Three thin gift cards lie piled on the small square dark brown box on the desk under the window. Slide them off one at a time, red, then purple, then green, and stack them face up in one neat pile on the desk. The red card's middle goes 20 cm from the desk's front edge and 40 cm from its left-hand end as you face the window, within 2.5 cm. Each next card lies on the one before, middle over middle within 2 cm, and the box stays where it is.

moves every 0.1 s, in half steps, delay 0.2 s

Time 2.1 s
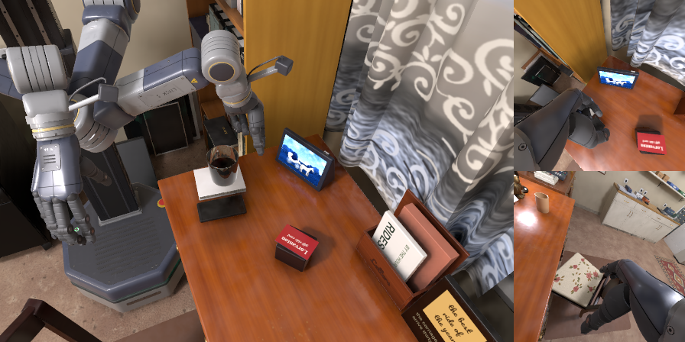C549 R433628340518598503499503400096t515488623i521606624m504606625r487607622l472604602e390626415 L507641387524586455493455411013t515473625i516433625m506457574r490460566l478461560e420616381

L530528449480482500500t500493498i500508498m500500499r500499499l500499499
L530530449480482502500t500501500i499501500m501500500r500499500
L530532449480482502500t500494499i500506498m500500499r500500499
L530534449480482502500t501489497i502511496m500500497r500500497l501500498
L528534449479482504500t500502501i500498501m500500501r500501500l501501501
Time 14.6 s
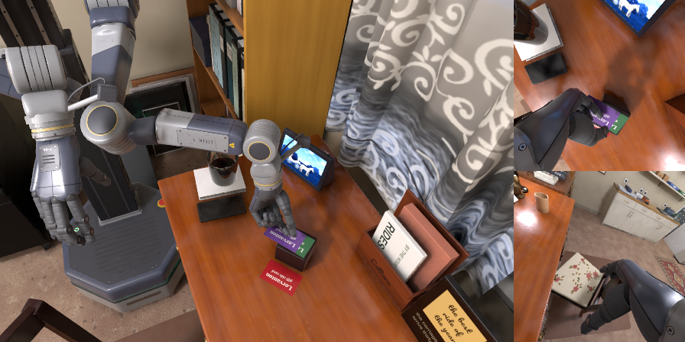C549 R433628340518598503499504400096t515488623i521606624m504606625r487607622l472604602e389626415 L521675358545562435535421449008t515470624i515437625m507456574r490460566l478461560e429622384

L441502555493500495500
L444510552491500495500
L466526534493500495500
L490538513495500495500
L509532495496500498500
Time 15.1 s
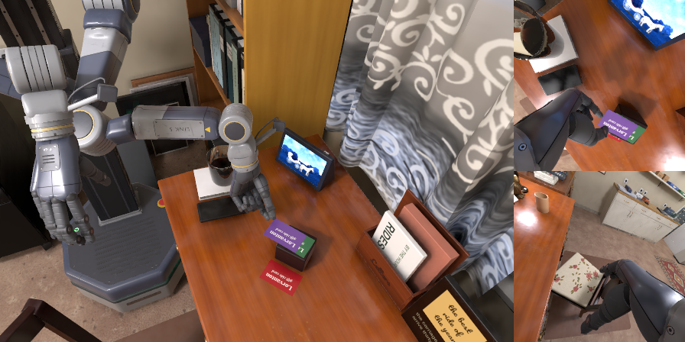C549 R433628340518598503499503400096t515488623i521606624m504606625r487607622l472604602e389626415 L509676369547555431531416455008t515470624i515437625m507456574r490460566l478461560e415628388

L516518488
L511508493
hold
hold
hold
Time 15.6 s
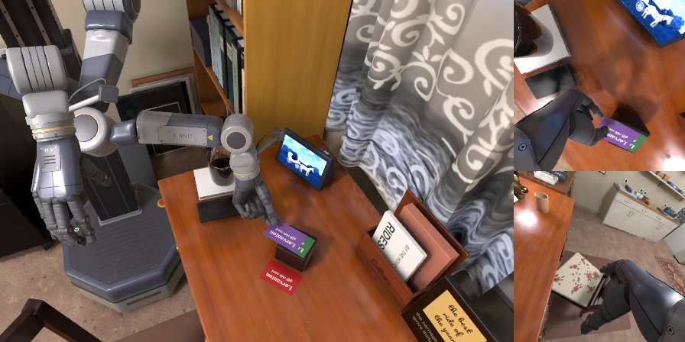C549 R433628340518598503499504400096t515488623i521606624m504606625r487607622l472604602e390626415 L512682368548553430530415456008t515470624i515437625m507456574r490460566l478461560e417630389

L502496496t500496500i500504500
L509496491498500498500t500495500
Lt500495500i501505500
L500496498t500495500i501505500
L500482500t500495500i501505500
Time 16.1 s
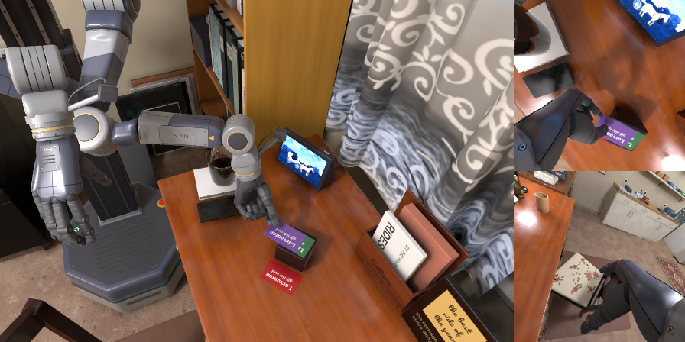C549 R433628340518598503499504400096t515488623i521606624m504606625r487607622l472604602e389626415 L513681367548553430530415457001t515465624i516442625m507456574r490460566l478461560e418629389

L500466500t500495500i500505500
L500458496t500495500i500505500
L503454492t500498500
L503452494t500495498i501506498m500500499r500500499l501500499
L500454496t501491496i502510496m500500497r500500497l501500497
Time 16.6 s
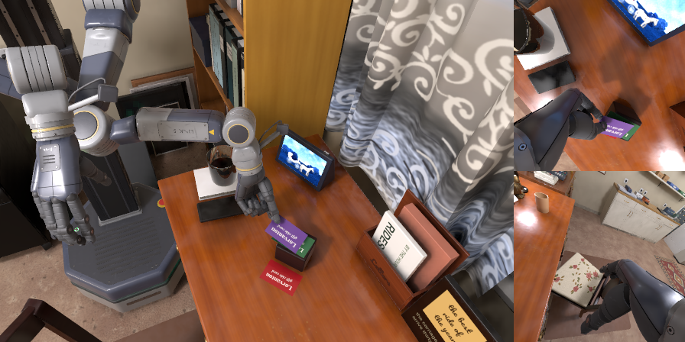C549 R433628340518598503499504400096t515488623i521606624m504606625r487607622l472604602e389626415 L514673366548553430530415457000t515460625i516446626m507456574r490460566l478461560e418626387

L498470500t501488495i502511495
L498488502i502510496m500500497r500500497l501500497
Lm500500497r500500497l501499497
L498498500500500500500i502511496m500500497r500500497
L496498496m500500497r500500497l500500498
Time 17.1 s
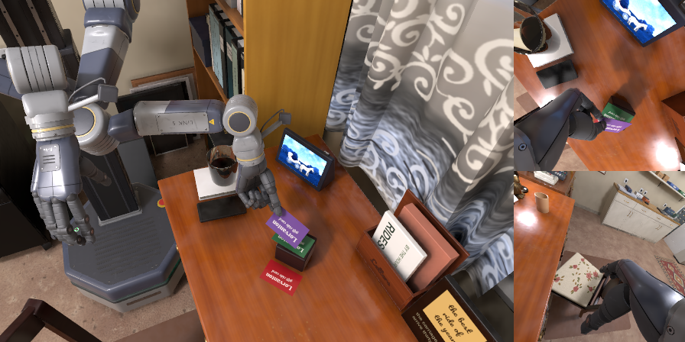C549 R433628340518598503499504400096t515488623i521606624m504606625r487607622l472604602e389626415 L514667365548553430530415457000t515458624i517448625m507456570r490460561l480461555e419623385

L493498473500496500500t501490497m500500497r500500497l500500498
L486498448502494502500e490494497
L478500427502492502500m500500497r500499498l500499498
L478504417502492500500
L479520419502492500500
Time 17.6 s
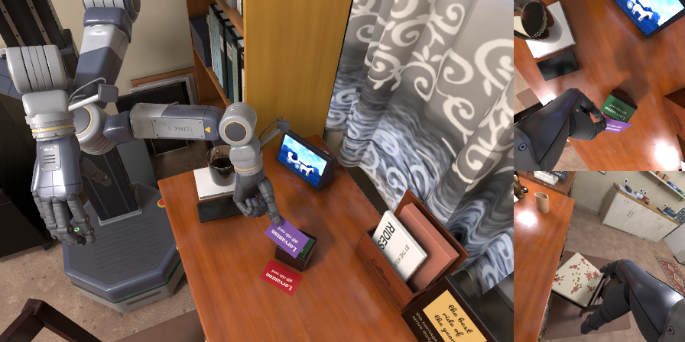C549 R433628340518598503499504400096t515488623i521606624m504606625r487607622l472604602e390626415 L512667355550554433533416457000t515459624i517448625m507456566r491460558l479460553e417622384

L484538434502492502500t502489496m500499498r499499499l500499499
L496554465502492502500
L509564495502492502500
L511556511r500498499l500499500
L507544513
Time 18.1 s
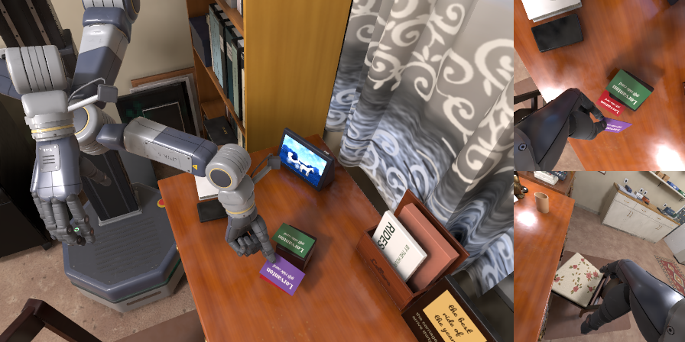C549 R433628340518598503499504400096t515488623i521606624m504606625r487607622l472604602e390626415 L511681342555556438538417458000t516459624i517448626m507455563r490459557l478459551e419623385

L501536512
L493532511
L491528511
L491526509
L493514505
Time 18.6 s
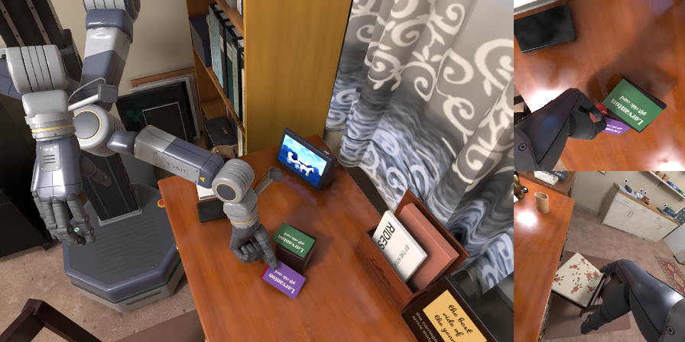C549 R433628340518598503499504400096t515488623i521606624m504606625r487607622l472604602e390626415 L511690344555556438538417458000t516458624i517448626m507455563r490457556l478458551e420627387

hold
hold
hold
L498494502t501495498i500506498
L498492502t500499500i500501500
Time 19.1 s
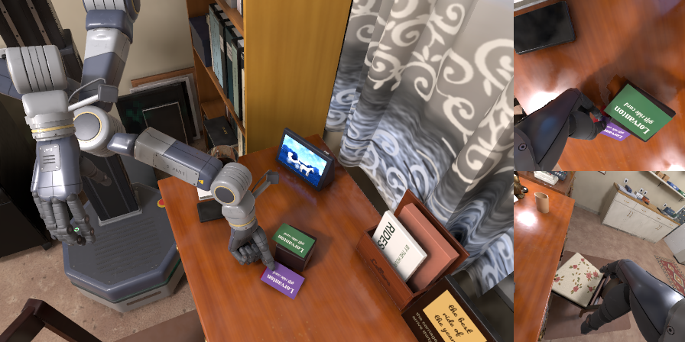C549 R433628340518598503499504400096t515488623i521606624m504606625r487607622l472604602e390626415 L511692345555556438537417458000t516458624i517448626m507455563r490457556l478458551e419628388

L498490500t500502500i500499500
L496488504t500503500i500498500
L486490518t500504500i500497500
L474488529t500508500i499491499m500500502r500501502l500501501
L479468528502504500500t500507500m500503504r500502504l500500503
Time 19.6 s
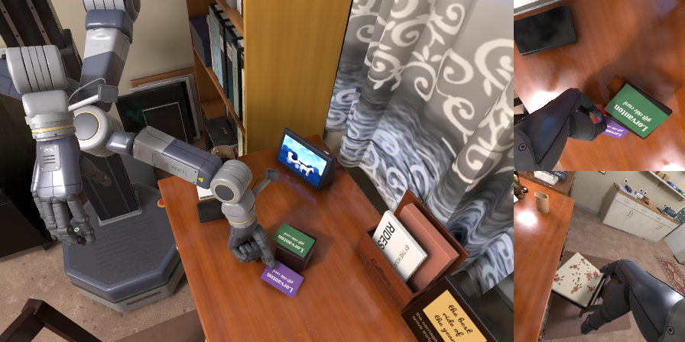C549 R433628340518598503499504400096t515488623i521606624m504606625r487607622l472604602e390626415 L509690347555556438538417458000t515463624i517444626m507455563r490457556l478458551e418628388

L492444517502506502500t500506500i499494500m500501507r500501503l500501504
L512430514504508502500m500500504r500501506l501503504
L532426516504508502500m500500502l501502505
L554440522504508502500m500500502r500501505
L567460526504508502500r500500502
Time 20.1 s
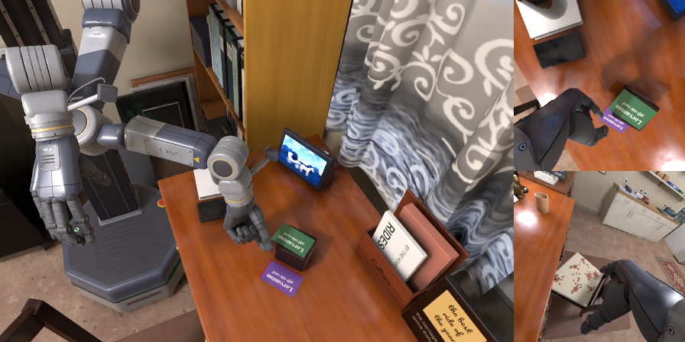C549 R433628340518598503499504400096t515488623i521606624m504606625r487607622l472604602e390626415 L510676351550559436537419454008t515469624i516437626m507457569r490459563l479461557e418623385

L560482523504508502500m500500502r500500502l500500501
L545498515504506502500m499500502
L521502509m499500502
Lm500500502
Lm500500502
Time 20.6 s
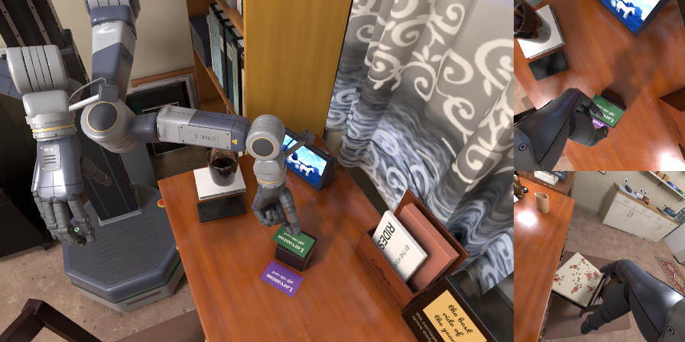C549 R433628340518598503499503400096t515488623i521606624m504606625r487607622l472604602e390626415 L524671356545562436536422449008t515470624i516437626m506457572r490460566l478461559e432619383

Lm500499502
L498502502
L502514498498502500500
L507526495
L504526496
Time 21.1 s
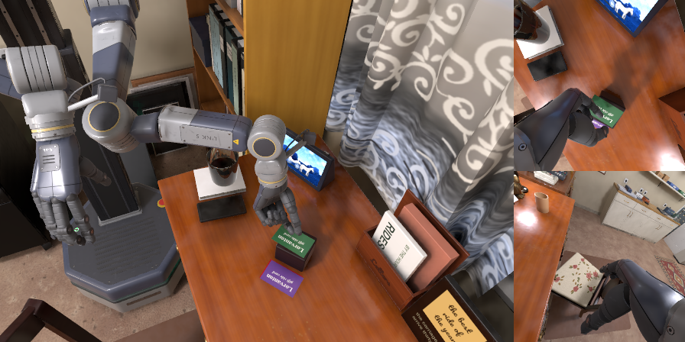C549 R433628340518598503499504400096t515488623i521606624m504606625r487607622l472604602e390626415 L524673356545562435535421450008t515470624i516437626m506456575r490460566l478461559e433619384

L500520500500500498500
L485508510
L474500517i499498500
L478488514i499496500
L487478511e490502501
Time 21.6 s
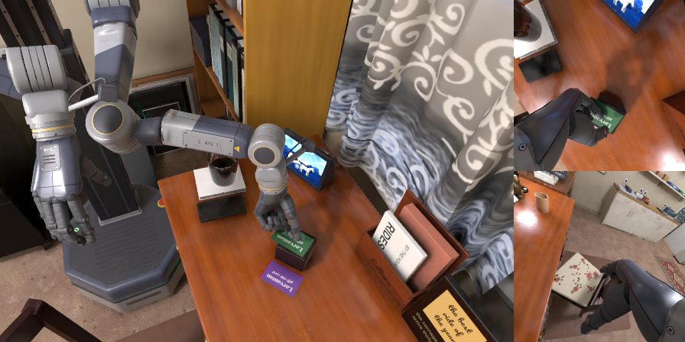C549 R433628340518598503499504400096t515488623i521606624m504606625r487607622l472604602e390626415 L522677357545561435535421450007t515470624i516439625m506456575r490460566l478461559e431622385

L477480521498500498500
L461490540495500495500
L450502548491500495500
L452512547491500495500i500500501
L472526529493500495500
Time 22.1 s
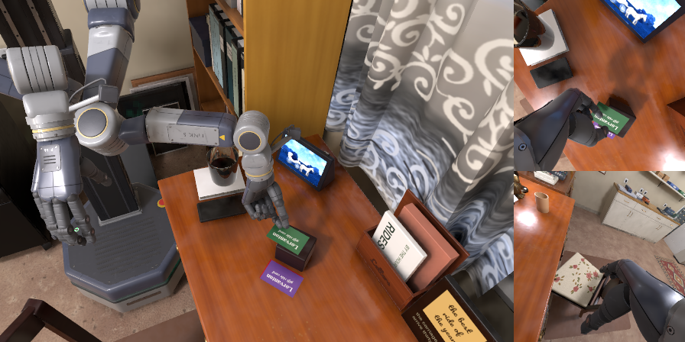C549 R433628340518598503499504400096t515488623i521606624m504606625r487607622l472604602e389626415 L514674365546558433533418453008t515470624i515437625m506456575r490460566l478461559e421625386

L493536511495500495500
L507532495496500498500
L514518488
L511506491
hold
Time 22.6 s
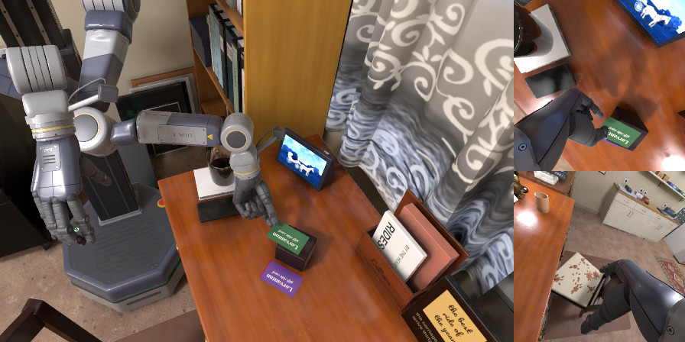C549 R433628340518598503499504400096t515488623i521606624m504606625r487607622l472604602e390626415 L513682366548553430530415456008t515470624i515436626m506456575r490460566l478461559e418630389

hold
hold
hold
hold
L500498498t500496500i501507499
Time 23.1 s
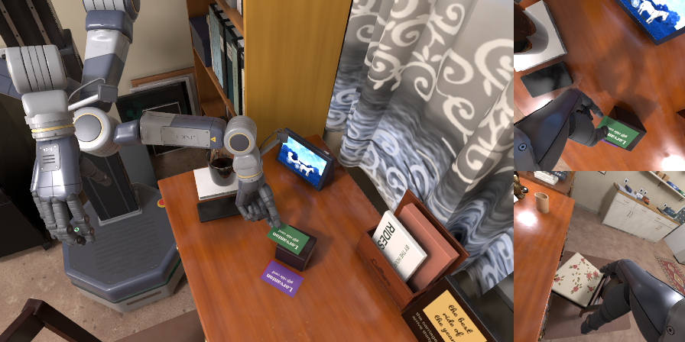C549 R433628340518598503499504400096t515488623i521606624m504606625r487607622l472604602e389626415 L513682366548553430530415456008t515470624i515436626m506456575r490460566l478461559e418630389

L503498494
L503498494t500496500i501506500
L500494498t500496500i500504500
L498482500t500496500i500504500
L500468500t500496500i500505500
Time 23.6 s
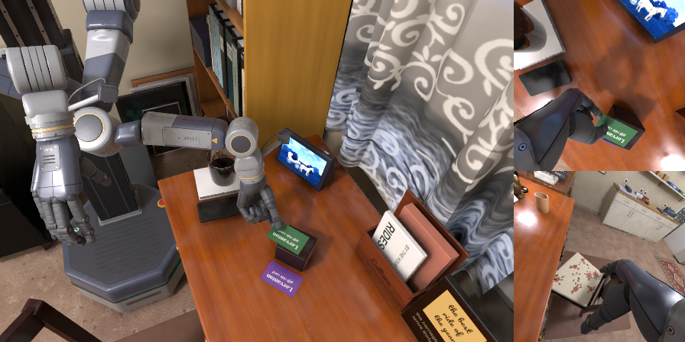C549 R433628340518598503499504400096t515488623i521606624m504606625r487607622l472604602e389626415 L514681365548553430530415456000t515465624i516444626m506456575r490460566l478461559e419629389

L501458494t500496500i501504500
L503452492t500496500
L503450494t499499500i500502499
L502454498t500496498i501506498m500500499r500500499
L498472500t501492497i502510497m500500497r500500497l501500498
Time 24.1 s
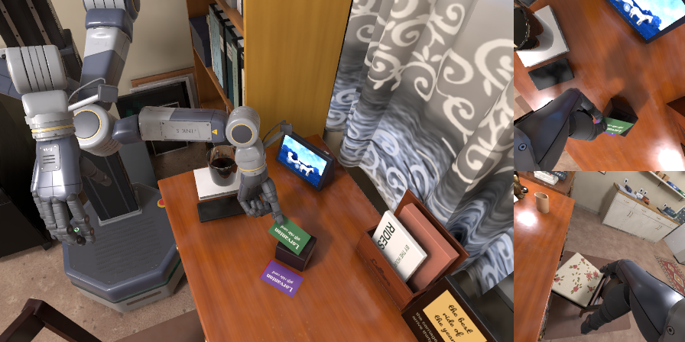C549 R433628340518598503499504400096t515488623i521606624m504606625r487607622l472604602e389626415 L515670364548553430530415456000t515461625i517448626m506456575r490460566l478461559e420625386

L498488502t501489496i502512496
Lm500500497r500500497l501499497
Lt501488496i501511496m500500497r500500497
L496498496500498500500t502488496m500500497r500500497l500500498
L491498475500496500500m500500497r500500497l500500498
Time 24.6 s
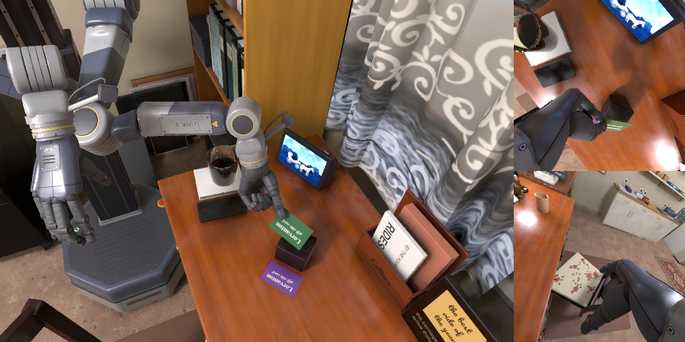C549 R433628340518598503499504400096t515488623i521606624m504606625r487607622l472604602e389626415 L516667364548553430530415456000t515461624i517450625m506456571r490460562l479460556e421623385

L482498450502494500500
L476500431502492500500m500500497r500499497l500499498
L473504420502490502500
L475520424502492502500m500500497l500499498
L481536437502492500500m500500497r499499498l500499498
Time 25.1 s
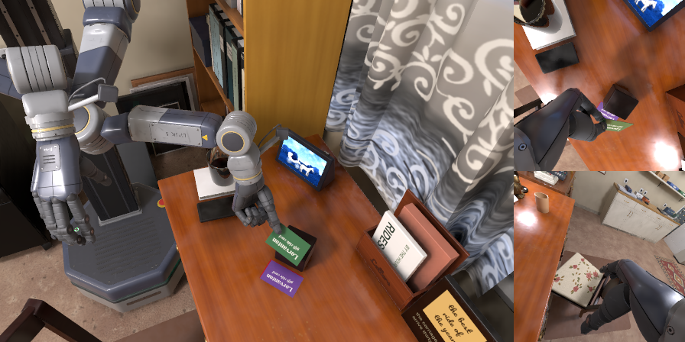C549 R433628340518598503499504400096t515488623i521606624m504606625r487607622l472604602e389626415 L512668350552555434534416457000t515461624i517450625m506456566r490459558l479459553e417620384

L494554469500492500500
L506562497500492500500
L511554511t503488496m500499499r500498499
L509540513500498500500
L499534512
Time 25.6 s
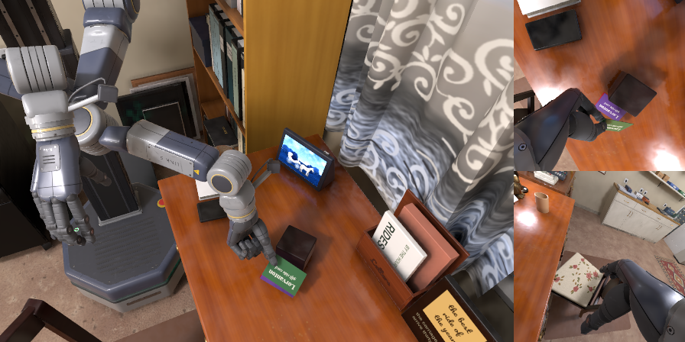C549 R433628340518598503499504400096t515488623i521606624m504606625r487607622l472604602e389626415 L512682342556555438537417459000t515461624i517450625m506456563r490458556l478458551e419624385

L493532511
L489530509
L491526507
L493514505
hold
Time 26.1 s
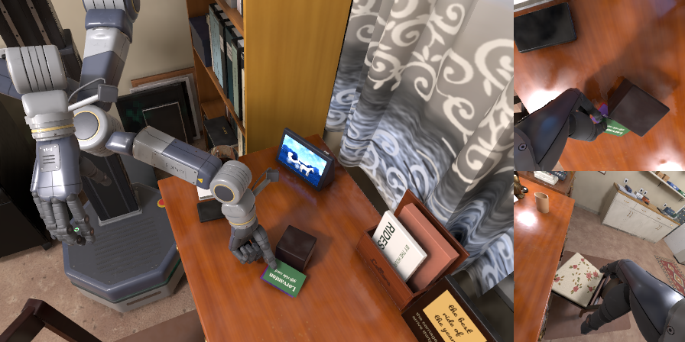C549 R433628340518598503499504400096t515488623i521606624m504606625r487607622l472604602e389626415 L511691344556555438537417459000t515461624i517450625m506455563r490457556l478458551e419628388

hold
hold
hold
hold
hold
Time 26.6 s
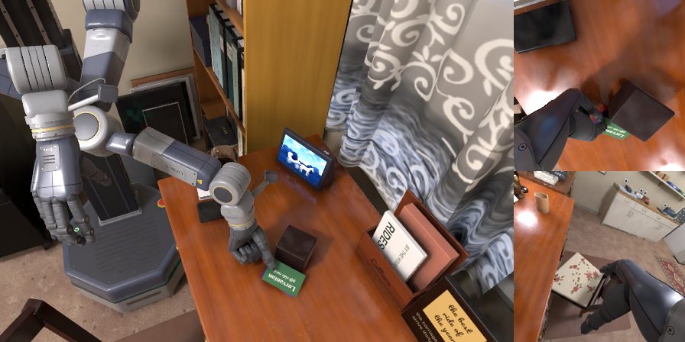C549 R433628340518598503499504400096t515488623i521606624m504606625r487607622l472604602e389626415 L511691345556555438537417459000t515461624i517450625m506455563r490457556l478458551e419628388

L498496500t503489496i501508497
L498492500t501496499i500503499
L498490502t500501500i500499500
L495490505t500502500i500498501
L484490518t500503500i500497501
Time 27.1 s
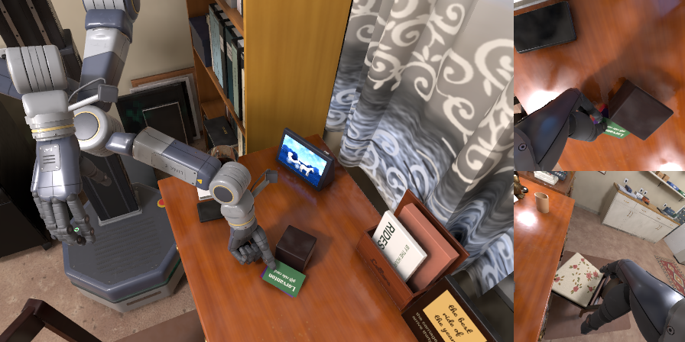C549 R433628340518598503499504400096t515488623i521606624m504606625r487607622l472604602e389626415 L511690345556555438537417459000t515462624i517450625m506455563r490457556l478458551e419628388

L472486529t500503500i499495501
L477466525t500509500i498485501m500501504r500502504l500501503
L484442516t500502500i499493500m500501506r500501503e486502502
L486422514t500509500i498486500m500500506r500502507l501502506e492518513
L484414520t500515500i499485499m500500502r500501504e498530520
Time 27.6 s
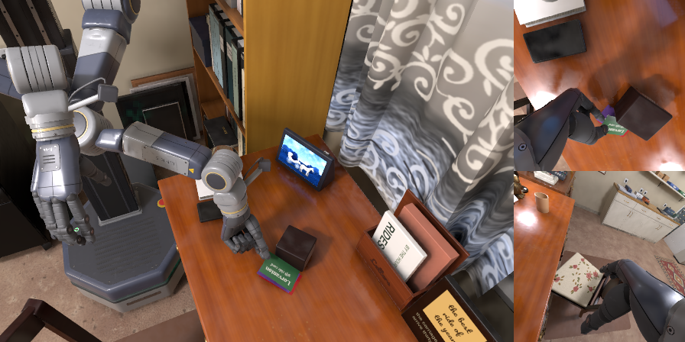C549 R433628340518598503499504400096t515488623i521606624m504606625r487607622l472604602e390626415 L506681350556556438537417459006t515469625i516440626m506456567r490458559l478459554e412628388

L477410525t500523500i499478499m500500502r500500504l500500503e498524518
L472414529t500526500i500476499m500500502r500500502l500500502e500518514
L475430525t500526499i500474499m500501505r500500502e501510508
L482450518500500500500t500520498i500479499e504508504
L491474511t500512498r500500502l501500501e506504503
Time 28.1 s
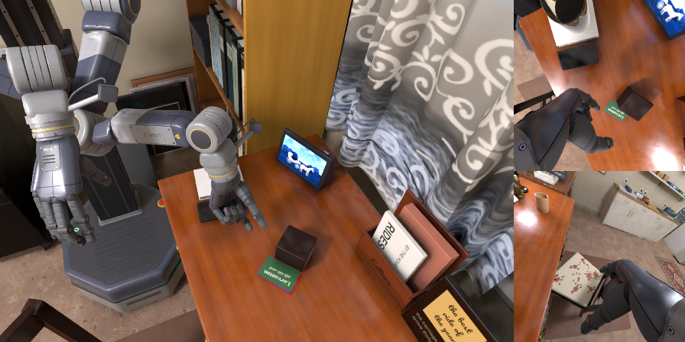C549 R433628340518598503499504400096t515488623i521606624m504606625r487607622l472604602e390626415 L500661356556556438537417459053t515500625i515409626m506456571r490459564l478461558e411634393

Li500494499m500500501r500501501
L498498502r500501501
hold
hold
hold
